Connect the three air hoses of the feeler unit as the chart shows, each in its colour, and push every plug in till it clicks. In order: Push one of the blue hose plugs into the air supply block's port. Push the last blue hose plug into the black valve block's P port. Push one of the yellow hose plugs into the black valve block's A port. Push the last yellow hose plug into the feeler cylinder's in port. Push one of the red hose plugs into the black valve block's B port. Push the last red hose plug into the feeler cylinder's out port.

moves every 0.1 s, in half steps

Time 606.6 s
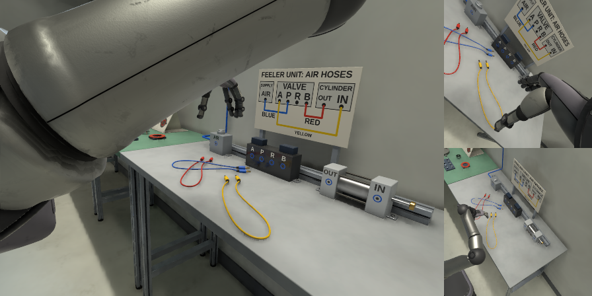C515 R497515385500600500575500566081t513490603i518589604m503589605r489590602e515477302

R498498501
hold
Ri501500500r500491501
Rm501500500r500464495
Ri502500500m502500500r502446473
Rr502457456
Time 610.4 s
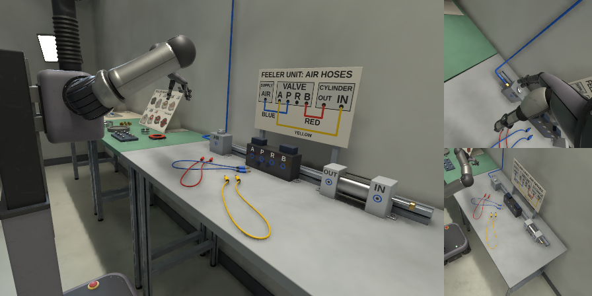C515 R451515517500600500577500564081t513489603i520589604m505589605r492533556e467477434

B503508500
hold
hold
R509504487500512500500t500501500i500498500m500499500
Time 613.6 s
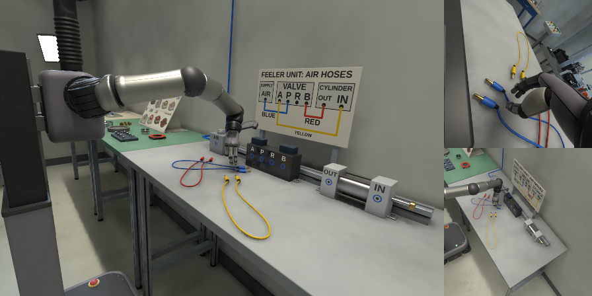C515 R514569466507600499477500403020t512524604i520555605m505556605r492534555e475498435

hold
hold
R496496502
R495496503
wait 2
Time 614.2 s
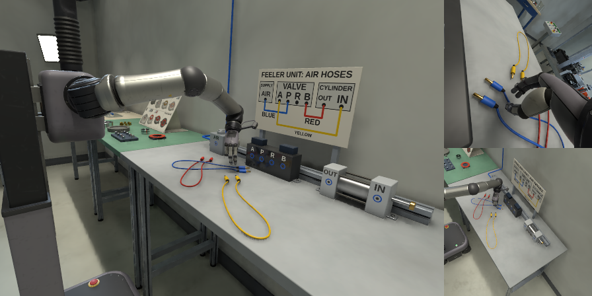C515 R514569466507600499478500403020t512523604i520555605m505556605r492534555e475498435

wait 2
R499498503
R502500504502502499500
R507502506504502498500i500501500
R510502507
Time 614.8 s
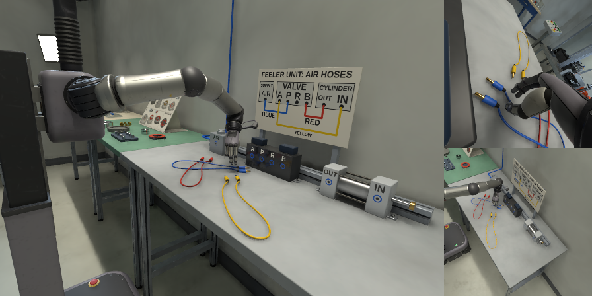C515 R515569467507600500477501403021t512523604i520556605m505556605r492534555e475498435

R510504507505500497500m500501500
R510504508
R510504508505500497500
R510502508505500497500
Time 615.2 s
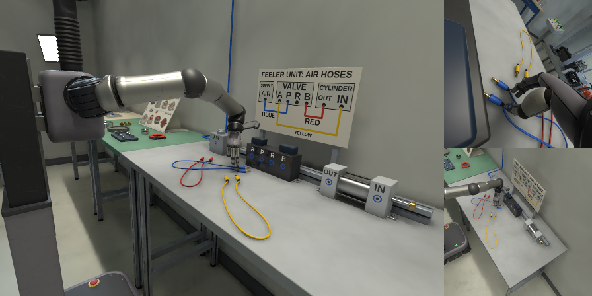C515 R517570468508600502477504403021t512523604i520556605m505557605r492534555e475499436

R510502508t500499500
R508504507505500497500
R508504507
R508506507504500500500
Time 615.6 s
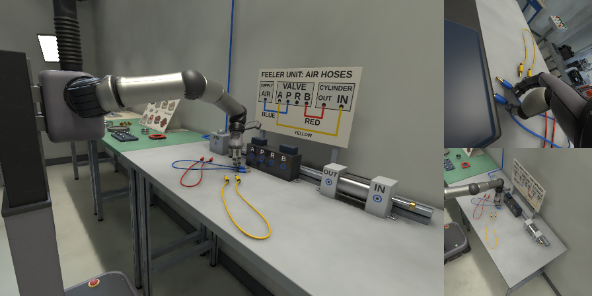C515 R518571469509600505477507403022t512522604i520556605m505557605r492534555e475500437

R507508506504500500500i500501500
R504508505
R503510503
R502510504
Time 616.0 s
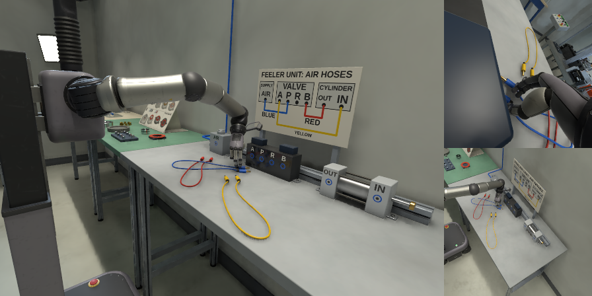C515 R520572470508599506477508403023t512522604i520557605m505557605r492534555e475501437

R501512502501500497500
R499512503
R498512501
R497512499
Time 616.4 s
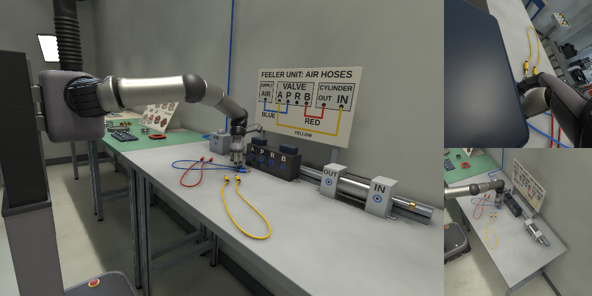C515 R520575470509599507477509403023t512522604i520557605m505557605r492534555e475503438

R497512499
R497512499
R498512501
R498498501
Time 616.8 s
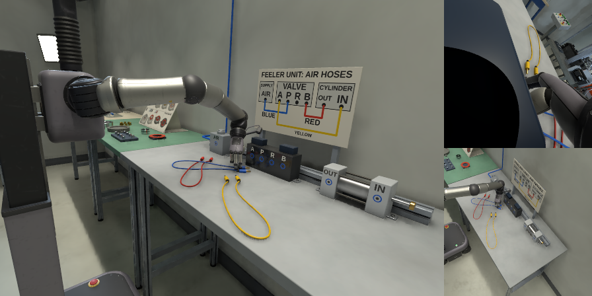C515 R520576470509599507477509403022t512522604i520557605m505556604r492534555e475504438

Rm500501501
Rm500502501
hold
hold
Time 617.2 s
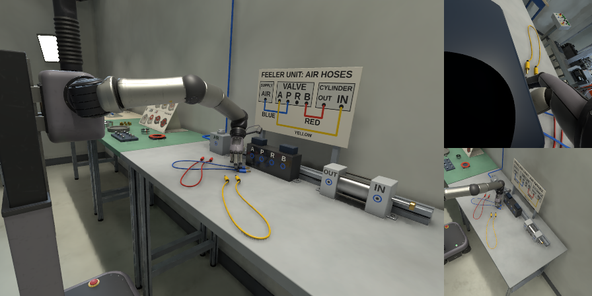C515 R520576470509599507477509403023t512522604i520557605m505557605r492534555e475504438

hold
Rt500500501i500499501m500500501
R496498502t500504500i500496500m500496500
Ri500495500
Rt500505500i500494500m500495500
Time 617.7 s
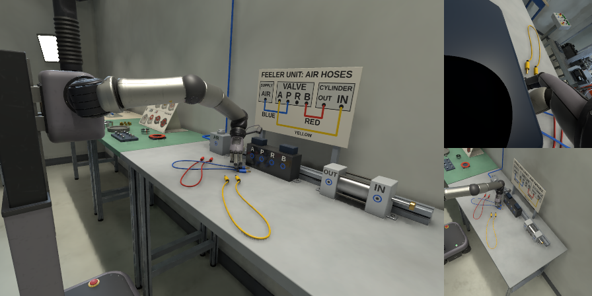C515 R520576470509599507477509403017t512524604i520554605m505554605r492534555e475504438

Rt500504500i500495500m500495500
Rt500503500i500494500m500495500
Rt500504500i500494500m500495500
Rt500502499i499498499m500499499
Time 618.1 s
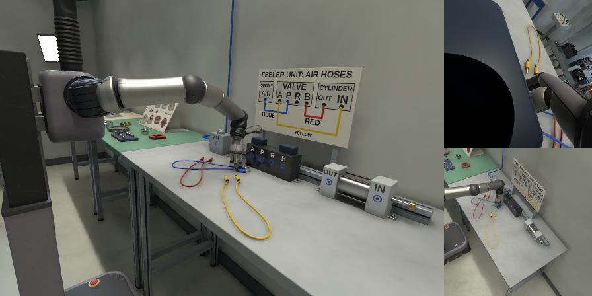C515 R520576470509599507477509403010t512527605i521549606m505549606r492534555e475504438

Rt501510497i499496498m500497498r500500499
Rt502517494i498494497m500494497r500500497
Rt502519493i498492497m500493497
Ri498490496m499492496
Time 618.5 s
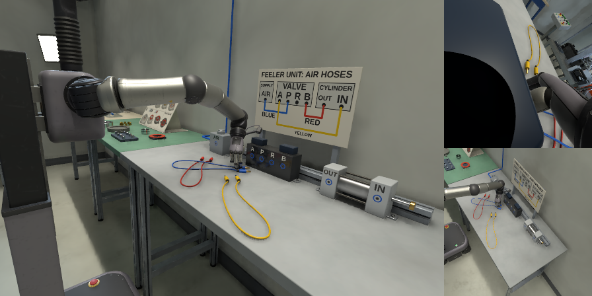C515 R520576470509599507477509403008t512529604i520549606m506549605r492534553e475504438

Rr500500498
Rr500500498
Rr500500498
hold
Rr500501498
hold
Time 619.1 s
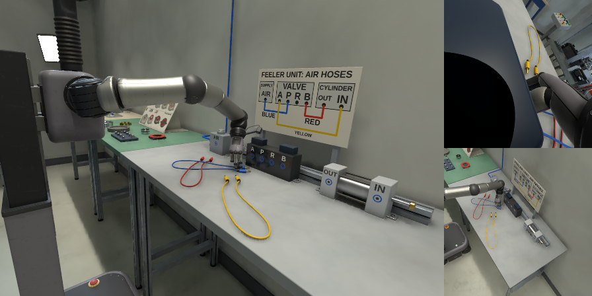C515 R520576470509599507477509403007t512529604i520549605m504549605r492534549e475504438

hold
Rr500501498
R497498499
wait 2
R493482494498500501500
R484462490495500503500
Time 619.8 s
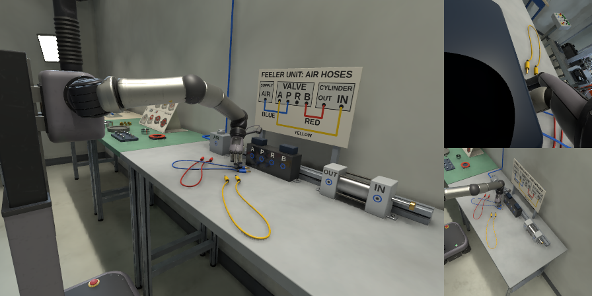C515 R520576470509599507477509403007t512529604i520549605m504549605r492535547e475503438

R473434484491500504500
R458414484488496503500
R434414504488486503500
R408428529490474502500
